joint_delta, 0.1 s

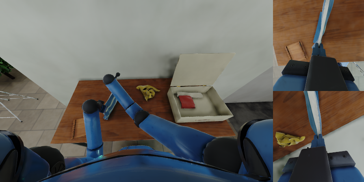R joints -40 40 71 -14 -91 -123, 608 165 245, 41 4 -91, 29 94 18, 4. L joints 2 -7 140 -2 -109 -22, 422 235 246, 42 4 -91, -29 -94 -18, 4. Torso joints 756. Base. Camera 104 -3 873, 60 -3 -80, -4 -100 0

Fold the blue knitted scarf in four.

R512476524514498492496 L464484491479514527496 B500500500
